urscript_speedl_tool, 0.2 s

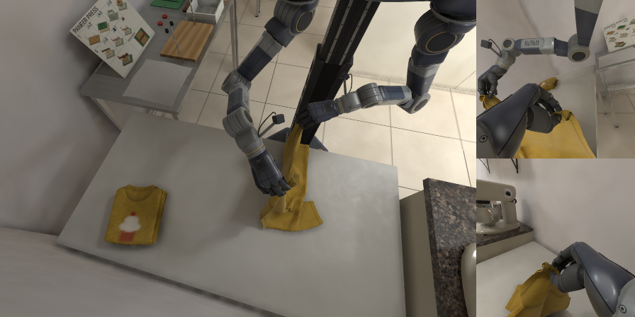R 126 631 221, 54 83 -14, 12 -24 -96, 0, tips 16 42 122, 21 57 125, 4 57 125, -12 54 122, -27 55 109. L 230 707 521, -45 88 12, 87 41 27, 0, tips 15 -42 123, 22 -56 125, 4 -56 125, -12 -52 121, -28 -53 109. Base. Camera 943, -2 90 44, 100 3 0

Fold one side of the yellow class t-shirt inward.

speedl(in_tool([-0.030, -0.013, -0.005, 0.03, -0.03, -0.04]), a=5) # right
rq_move(255) # right
set_thumb([0.000, 0.000, 0.000]) # right
set_index([0.000, 0.000, 0.000]) # right
set_middle([0.000, 0.000, 0.000]) # right
set_ring([0.000, 0.000, 0.000]) # right
set_little([0.000, 0.000, 0.000]) # right
speedl(in_tool([0.012, -0.024, 0.034, -0.09, -0.03, 0.04]), a=5) # left
rq_move(255) # left
set_thumb([0.000, 0.000, 0.000]) # left
set_index([0.000, 0.000, 0.000]) # left
set_middle([0.000, 0.000, 0.000]) # left
set_ring([0.000, 0.000, 0.000]) # left
set_little([0.000, 0.000, 0.000]) # left
set_base([0.000, 0.000, 0.00])
